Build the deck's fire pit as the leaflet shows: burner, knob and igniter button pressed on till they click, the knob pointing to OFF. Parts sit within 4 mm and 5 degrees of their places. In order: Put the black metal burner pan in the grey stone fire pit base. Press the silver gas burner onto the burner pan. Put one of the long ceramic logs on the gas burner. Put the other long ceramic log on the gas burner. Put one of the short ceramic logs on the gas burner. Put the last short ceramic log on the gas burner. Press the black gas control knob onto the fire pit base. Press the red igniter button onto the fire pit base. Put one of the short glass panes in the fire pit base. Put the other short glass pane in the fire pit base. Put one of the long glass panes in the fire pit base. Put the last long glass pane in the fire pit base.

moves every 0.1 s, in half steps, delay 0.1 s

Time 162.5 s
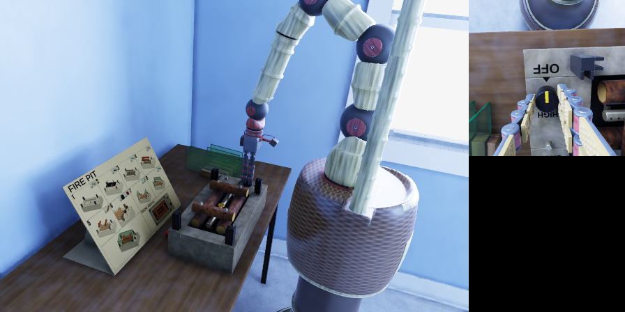C525 R527666554500600499470499405032e561501532

hold
R504518499
R504502499
R504498499
hold
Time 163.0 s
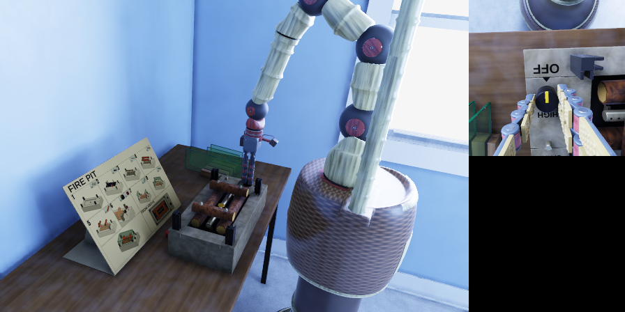C525 R527666554500600499470499405032e561500531

hold
hold
hold
R506498501500500500513
hold
hold
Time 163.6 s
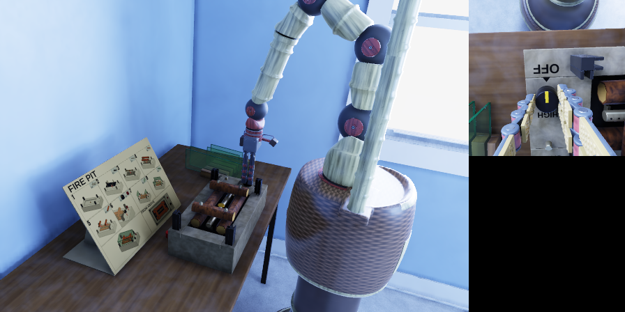C525 R527666554500600499470499405032e562500531

hold
hold
hold
hold
R500502500
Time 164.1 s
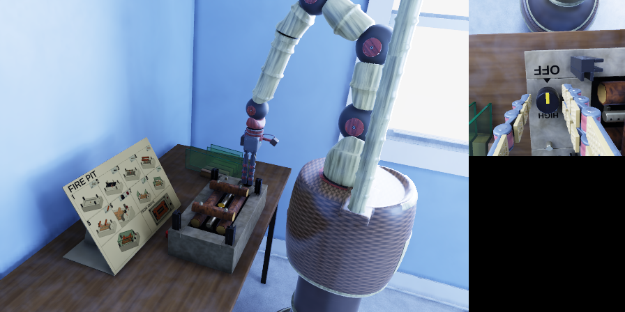C525 R528665554501600499470499405045e562500531

hold
hold
R502480499
R500456497
R486432485
R468426471
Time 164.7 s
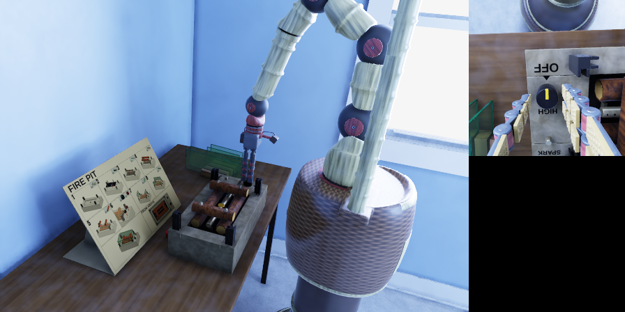C525 R527659553500600499470499405045e567495527

R445440454500502500500
R427462440
R417482433499504498500
R412492431
R416496428498504501500
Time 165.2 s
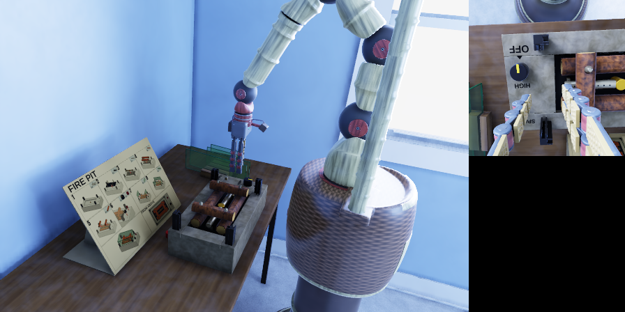C525 R511647540501600500468501405045e564492517

R416496428
R417496430497504502500
R417498430
R414502430497504502500
R414506430
